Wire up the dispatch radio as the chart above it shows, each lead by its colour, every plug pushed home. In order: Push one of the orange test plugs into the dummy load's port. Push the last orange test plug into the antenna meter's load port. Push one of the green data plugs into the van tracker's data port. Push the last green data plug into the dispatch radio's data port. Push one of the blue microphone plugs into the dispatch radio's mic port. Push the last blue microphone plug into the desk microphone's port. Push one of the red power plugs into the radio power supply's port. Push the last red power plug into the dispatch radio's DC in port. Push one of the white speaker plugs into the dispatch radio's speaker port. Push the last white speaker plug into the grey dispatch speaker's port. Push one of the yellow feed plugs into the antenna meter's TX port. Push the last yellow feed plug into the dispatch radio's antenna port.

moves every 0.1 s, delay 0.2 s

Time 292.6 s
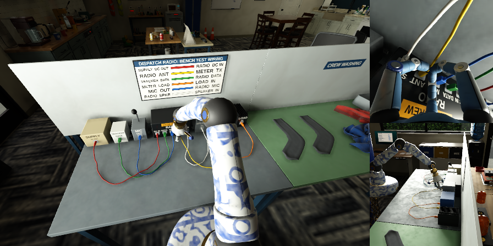C542 R491673411493594534405505468002t500487633i504503631m493506631e525565332 E490542

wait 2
R500499501
R500499500t500511493i489493490m508493492
R500499499t500502496i500500496m500498497
Rt500494499i512506500m491504501
R500499498t500492500i515508501m489505502
R500499497t500493501i516508503
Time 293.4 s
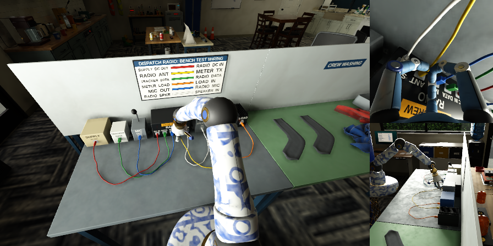C542 R491673410493594534406505467003t500486632i504504630m492506630e525565331 E490542

R500499497t500497501i509504502m492503502
R500499496i502501501m495502501
R500498494m498501501
R500496494m501500500
R499490494
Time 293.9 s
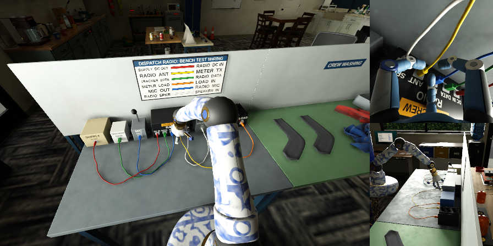C542 R491673409493594535406505467028t500479633i519511633m480511633e525564330 E490542

R500484492t500497500i502501500m499501500
R501482488498504501500t500492500i507504500m493504500
R503482483496509501500t500488503i512507504m488506504
R504476474492515501500t500487507i515508510m485508510
R506469465489520502500t500485513i514508513m486508513
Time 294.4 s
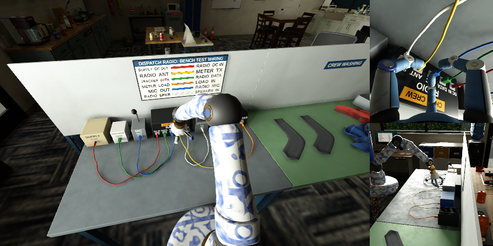C542 R491666404493594533405504470036t500473633i522513633m478513633e526559326 E490542

R508462459487525503500
R509460456485527503500
R508460456485526502500
R507463458486524502500
R506470466488520502500
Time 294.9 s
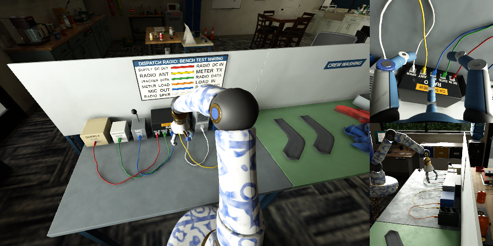C542 R495651387499598518400498505072t500457647i538522646m461522646e527548313 E490542

R505478475491515502500
R503488487494508501500
hold
hold
hold
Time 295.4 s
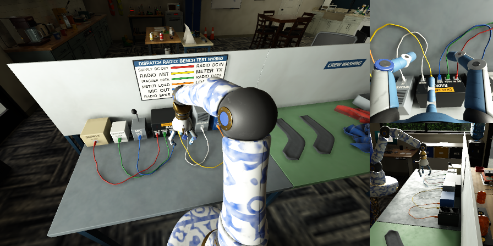C542 R498637371499600501407499536072t500456647i538522647m461522647e529541302 E490542

hold
hold
hold
hold
hold
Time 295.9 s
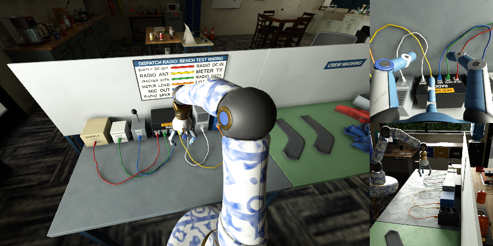C542 R498637371499600500407499536072t500456647i538522647m461522647e529542302 E490542

hold
hold
hold
hold
hold
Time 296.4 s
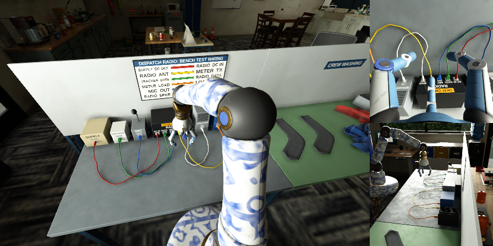C542 R498637371499600500407499536072t500456647i538522647m461522647e529542303 E490542

done
